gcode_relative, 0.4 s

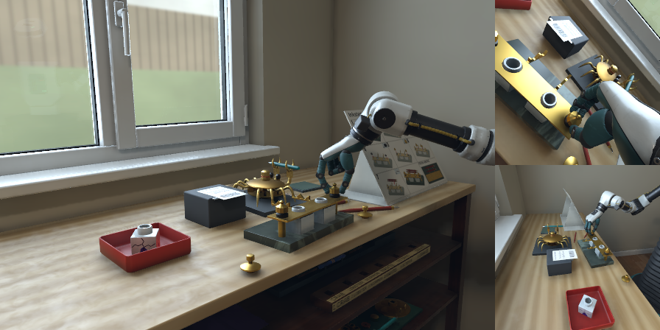R 508 -442 85, 0 0 -100, 98 -19 0, 17, tips 11 31 123, 24 63 125, 6 63 124, -10 40 58, -21 40 53. Base. Camera 383 517 317, 34 -92 -18, -94 -34 -2

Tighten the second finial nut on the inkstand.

G91 G1 X-1.0 Y-0.5 Z-1.3 A0.2 B0.1 C12.8 S2.2
M100 (thumb) 1.1 1.2 -0.2
M100 (index) 0.1 -1.2 -0.2
M100 (ring) -0.9 0.7 -0.9
M100 (little) -0.3 0.8 -1.0
M100 (base) 0.1 0.0 0.0
